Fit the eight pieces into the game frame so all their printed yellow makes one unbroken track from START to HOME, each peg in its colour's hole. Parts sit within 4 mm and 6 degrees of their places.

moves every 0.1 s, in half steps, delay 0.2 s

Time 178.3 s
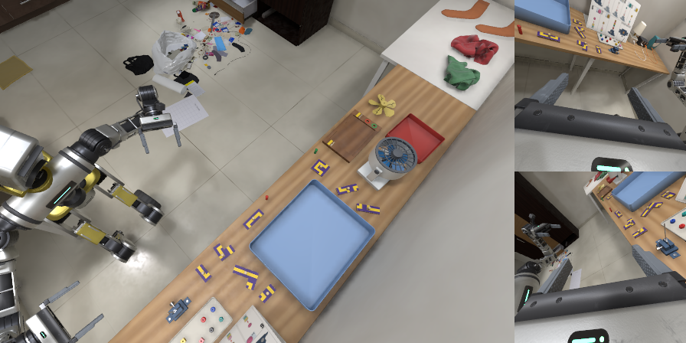C566 R381707240566534567556538426110e298741217 L415712368526545414413472459110e376752437

hold
R500494500 L500496500
R500484500e500484500 L500484500e500484500
R500476500e498474500 L500476500e498474500
R500480500e498478502 L500480500e498480500
L500492500
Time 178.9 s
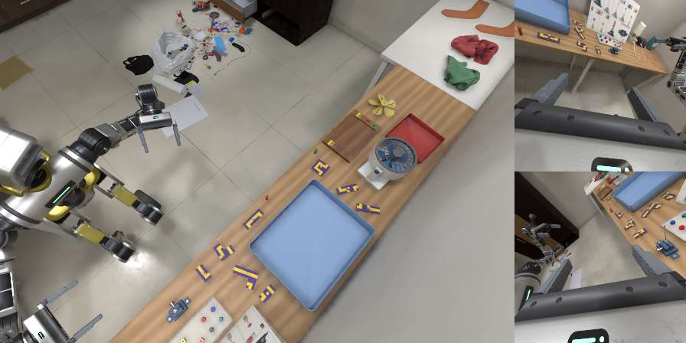C566 R381703240566534567556538426110e298738217 L415708368526545414413472459110e376748437

hold
hold
hold
B502500500
B509500498
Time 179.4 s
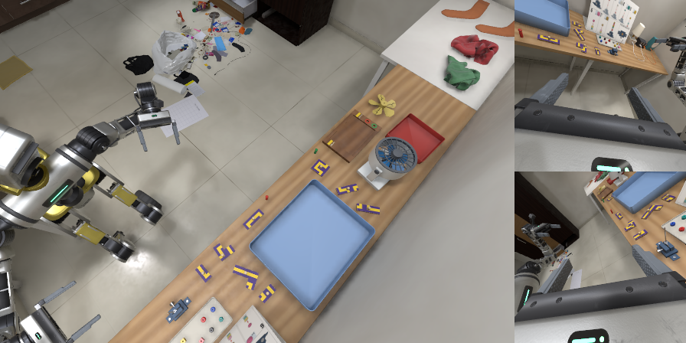C566 R381702240566534567556538426110e298737217 L415707368526545414413472459110e376747437

B522500494
B535500490
B546499488
B554499486
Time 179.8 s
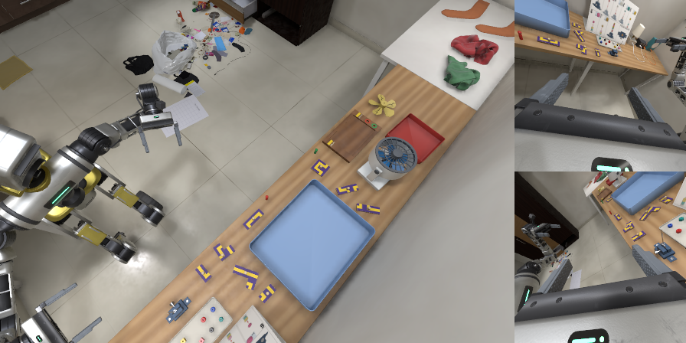C566 R385702236567534566555538425110e303737212 L420707363525545414413472460110e385747431

B559499484
B561499484
B558499485
B552500486
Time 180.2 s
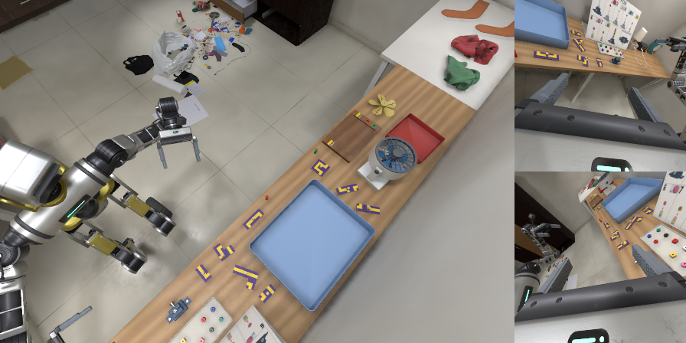C566 R401702218570534563551538423110e319737198 L442707344521545413411472464110e411747413

B544500488
B533500491
B520499495
hold
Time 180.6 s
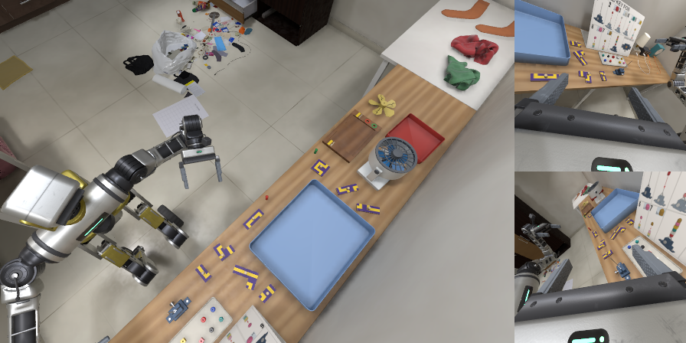C566 R415702202572534560548538421110e330737186 L461707326518545412410472468110e430747398

hold
hold
hold
hold
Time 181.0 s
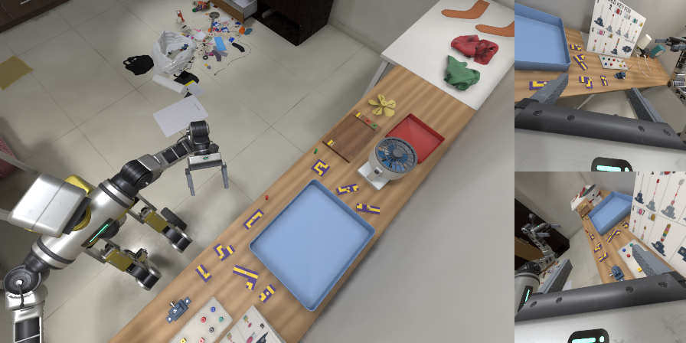C566 R416702200572534560548538421110e331737185 L463707324517545412409472468110e432747396

hold
R506504509498502500460 L500500500500500500460
R516510522496504501460 L500500500500500500460
R528518541494506501460 L500500500500500500460
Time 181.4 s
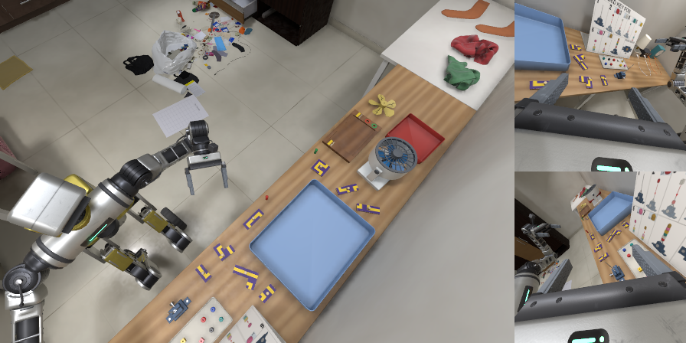C566 R417703201573535559547537420110e331737185 L463707324517545412409472468092e432747396

R539526557490510500460 L500500500500500500460
R547532569487512501460 L500500500500500500460
R550534574487512503487
R551538576487512503500
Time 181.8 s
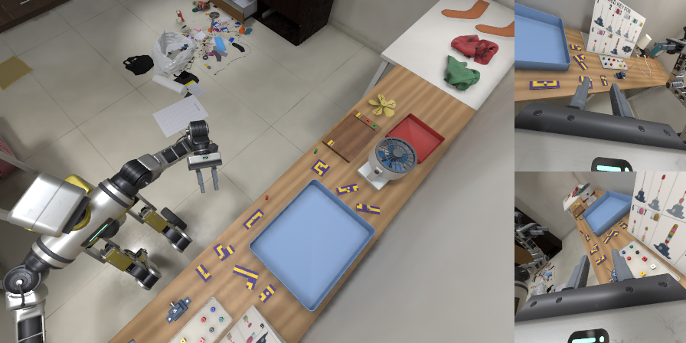C566 R425708213576539551541532415030e333739186 L463707324517545412409472468028e432747396

R551542576487512503500
R550544574487512503500
R548546572487512503500e555510520
R548548572487512503500
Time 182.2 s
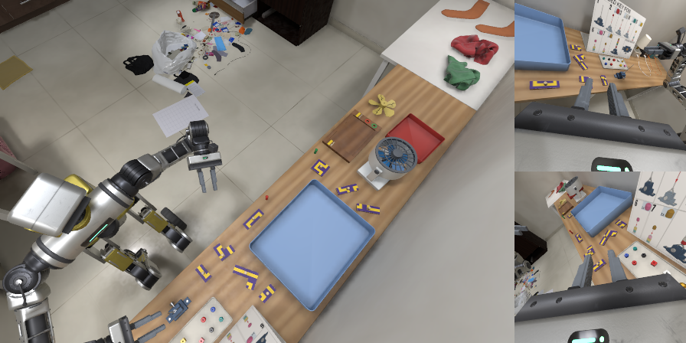C566 R436717230579546540532523408028e342740188 L463707324517545412409472468028e432747396

R548548572487512505500
R548548572487512505500
R548550572487512505500
R547552569488512508500
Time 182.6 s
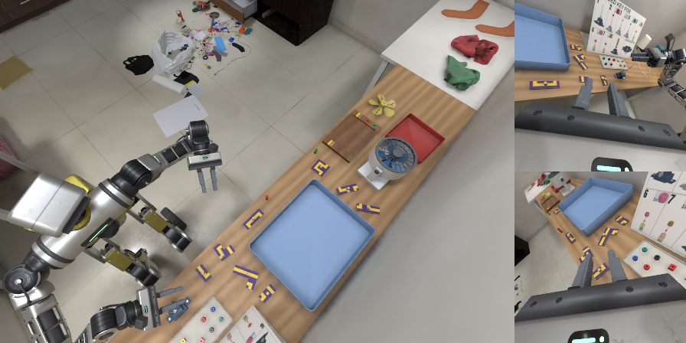C566 R446728246581552527523515404028e356742195 L463707324517545412409472468028e432747396

R545554569488510508500
R545556567488510508500
R545558567488512508500
R542556564491510506500
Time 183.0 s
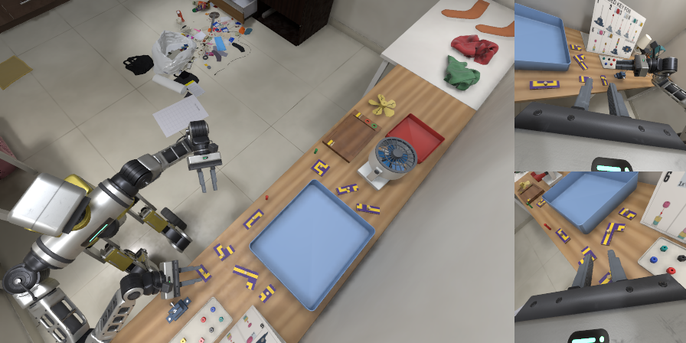C566 R457740262579559516514507401028e371743207 L463707324517545412409472468028e432747396

R537552557492508507500
R530548543494506507500
R522540529495504503500
R514530513
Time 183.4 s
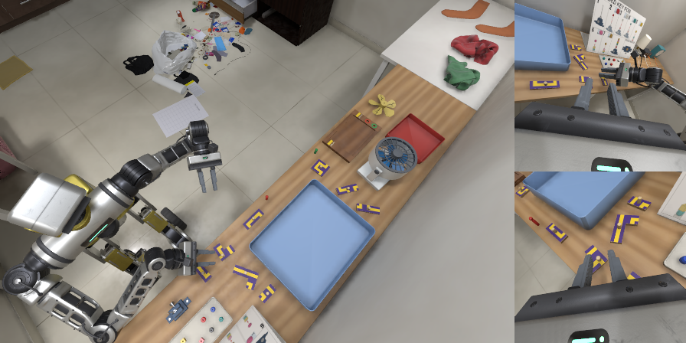C566 R465753275576564506507500400028e380744219 L463707324517545412409472468028e432747396

R507520504
R506512501
R504508501
hold
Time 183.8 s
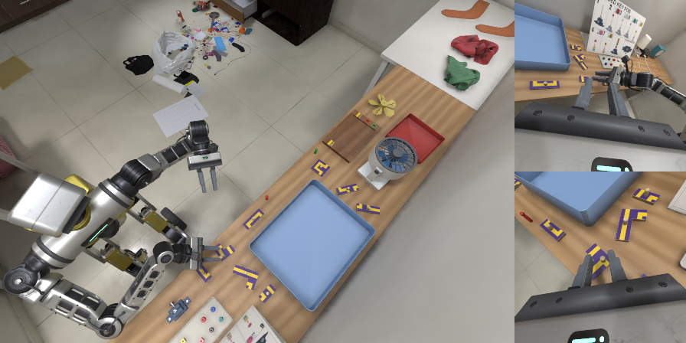C566 R467757276577564505507500400028e381746222 L463707324517545412409472468028e432747396

hold
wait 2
R504508499
R508518500
R512526501
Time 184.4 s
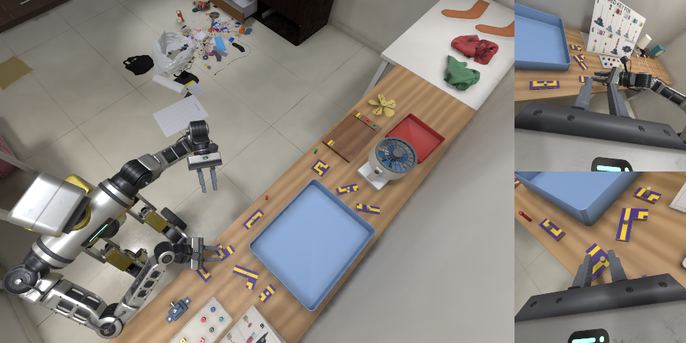C566 R467758276577564505507500400028e381746222 L463707324517545412409472468028e432747396

R515532499
R510530500
R506522499
R502514500
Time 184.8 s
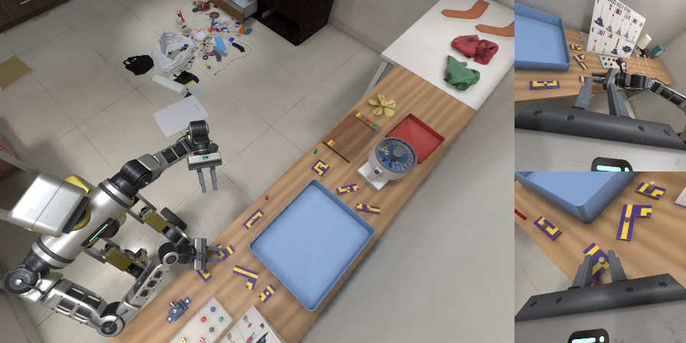C566 R470764276577564505507500400028e380749223 L463707324517545412409472468028e432747396

R500508500
hold
hold
R500500500500500500472
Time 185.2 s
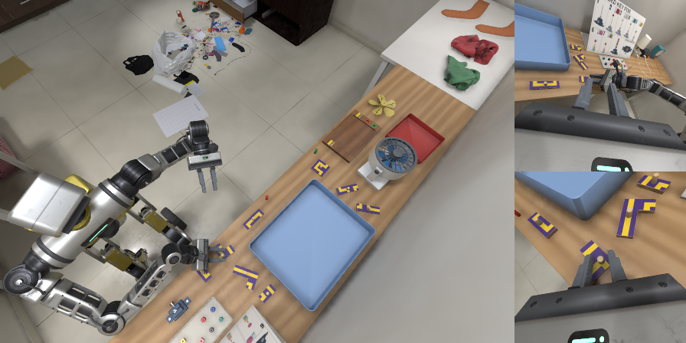C566 R471766276577564505507500400028e380750223 L463707324517545412409472468028e432747396

hold
hold
hold
R500498500
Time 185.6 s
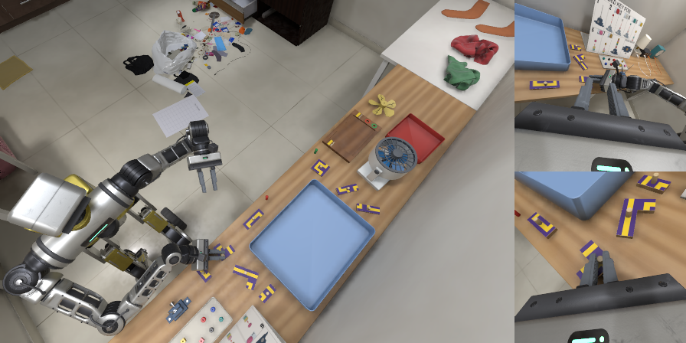C566 R471766276577564505507500400010e380750223 L463707324517545412409472468028e432747396

R500492500
R500482500
R500466500
R497452495
R483442486500498502500
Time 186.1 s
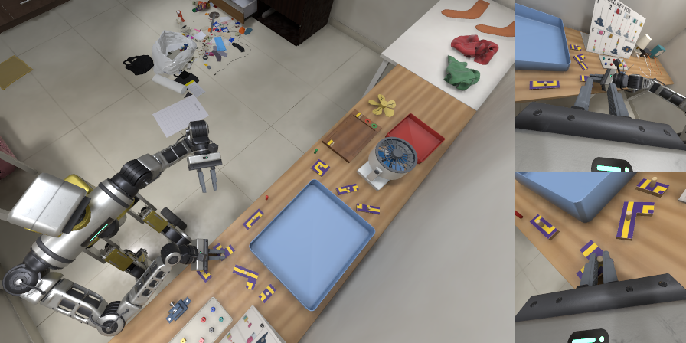C566 R471762276577564505507500400010e381748223 L463707324517545412409472468028e432747396

R467436472500496502500
R452436459500494500500
R439440448500492500500
R433444443500490500500
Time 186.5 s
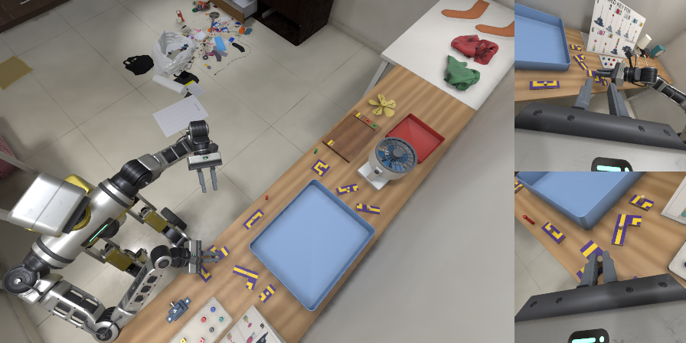C566 R462747269576564508510500401010e379742216 L463707324517545412409472468028e432747396

R431446442500490500500
R429450440500492500500
R427452439500492502500
R427454439500490502500
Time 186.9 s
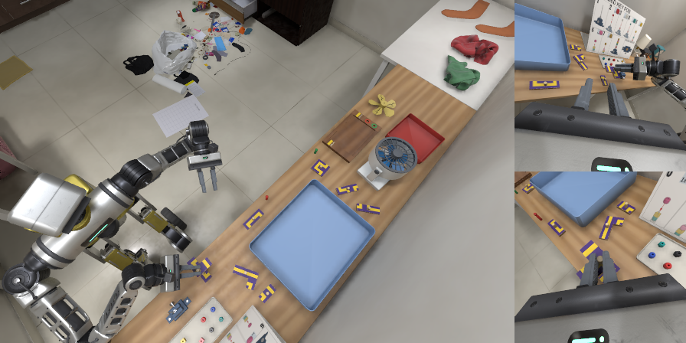C566 R446735256576564513517500402010e368739202 L463707324517545412409472468028e432747396

R427454437500490500500
R426458437502490500500
R426462437502490502500
R427466437500490502500
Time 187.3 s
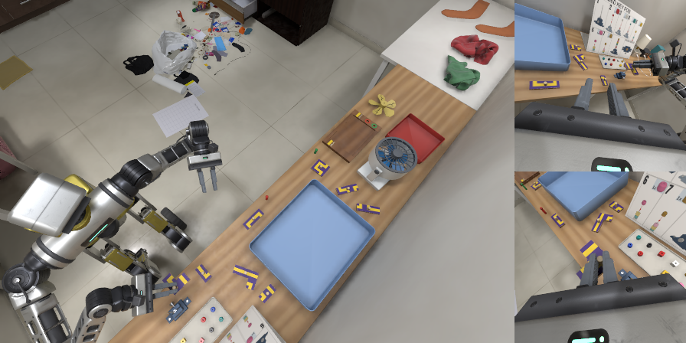C566 R432726243575564518524500403010e353736191 L463707324517545412409472468028e432747396

R433470443500492500500
R448478456500494500500
R467486471
R487494485
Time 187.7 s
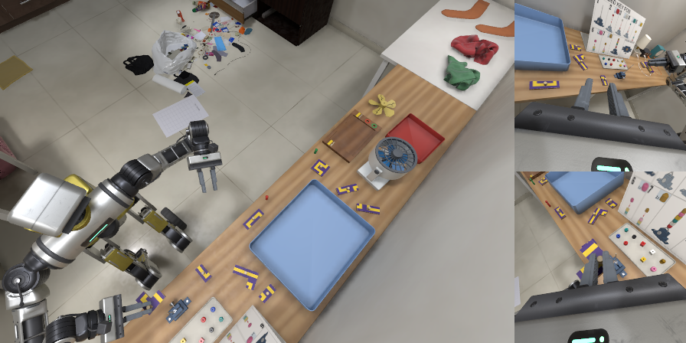C566 R418720231573564523530500405010e337733185 L463707324517545412409472468028e432747396

R497500495
hold
R500500500
hold
L502500500
L505502497500498502500
R500500500500498500500 L509504494499498504500
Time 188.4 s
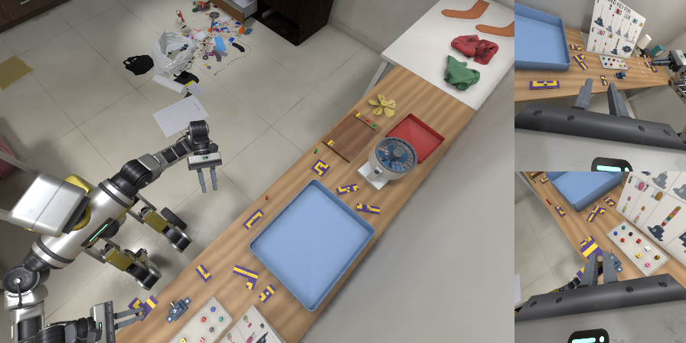C566 R416719229573564523530500405010e335733185 L463707324517545412409472468028e432747396

L514506493499496506500e506506491
L519508490496496507500e509510486
L524512485496494509500e509510486
L528514482497492512500e511508486
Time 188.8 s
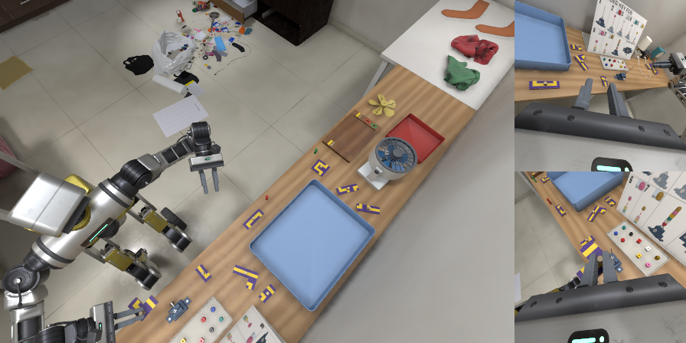C566 R416719229573564523531500405010e334733185 L466709322517544412412468466028e433748395

L531516478497492514500e514508483
L534520475497492516500e515510479
L537524469499490516500e515510477
L537526463499490516500e518510473
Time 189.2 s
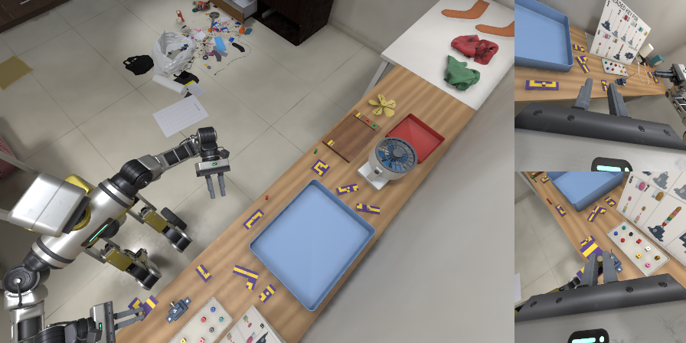C566 R416719229573564523531500405010e335733185 L473712317518544412418458462028e436750391

R500500500 L537530459499490516500e518510471
L539532453501490516500e521508470
L538534449503490517500e524506466
L535536442503490515500e524506464
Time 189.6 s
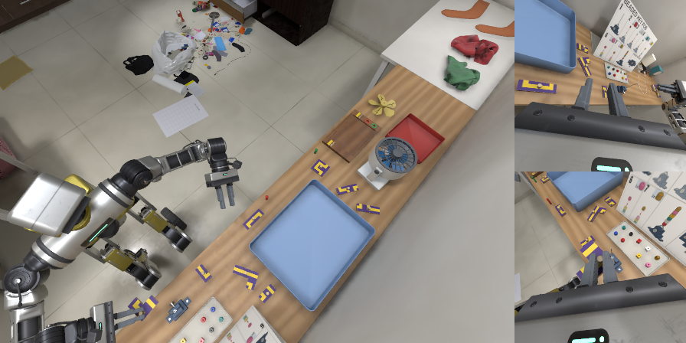C566 R416719230573564523531500405010e335733185 L482719308519546413427448456028e440752385

L534538438505488513500e524504462
L530540435507490514500e525500460
L527540430508490512500e525498458
L524542427510490508500e525496458
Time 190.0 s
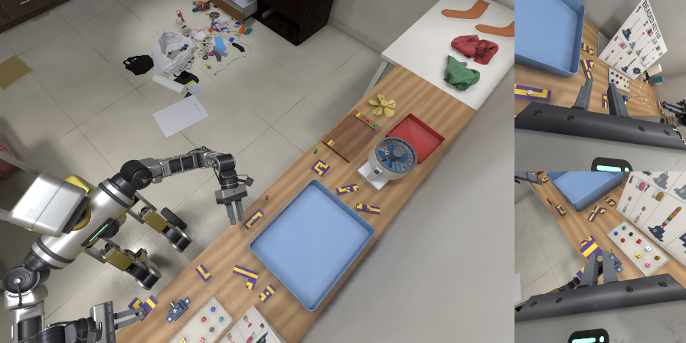C566 R416719230573564523531500405010e335733185 L488727296520551416436442449028e446752377

L519542428511490504500e526492456
L517540428512490503500e525490458
L515538430515490499500e526486456
L515536432515490495500e525482458
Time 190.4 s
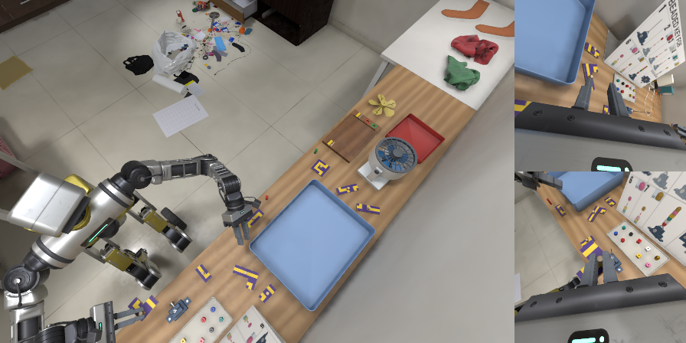C566 R416719230573564523531500405010e335733185 L494736281522559422444443440028e452751367

L512532435514490493500e523480460
L511530439514490491500e521478461
L510528443515490487500e521474461
L511524449514492484500e518472465
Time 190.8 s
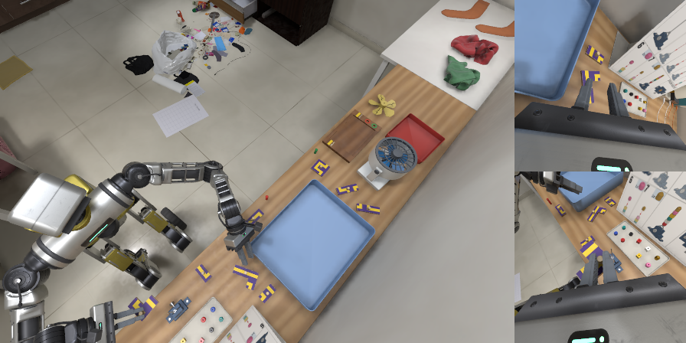C566 R416719230573564523531500405010e335733185 L497745264531567433447454429028e457746357

L512520455512492482500e515474466
L515516460512492480500e515472468
L516512465512494480500e514470472
L515508468510496480500e512470474
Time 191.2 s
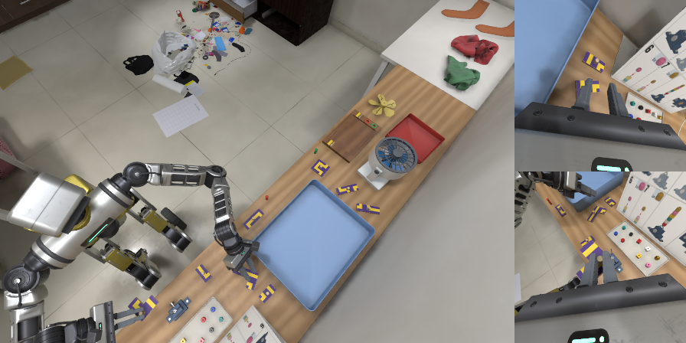C566 R416719230573564523531500405010e335733185 L500749255543569442447467422028e461740350

L516506475509496477500e509472477
L515502479509496479500e509472479
L514500483506496481500e508472481
L515498485506496481500e505478485
